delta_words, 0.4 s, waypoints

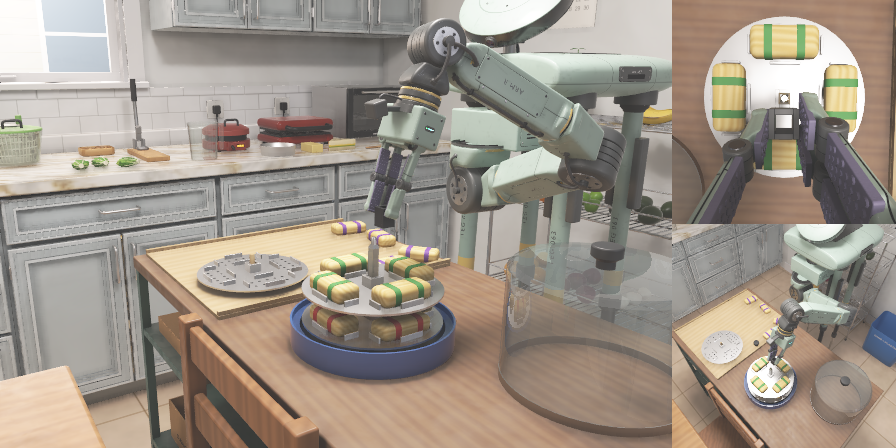R 77 202 877, -29 94 -18, -54 0 84, 21. Base. Camera 417, 0 26 97, 100 0 0

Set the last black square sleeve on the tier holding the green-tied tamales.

R left 12 down 7 near 6 close 7
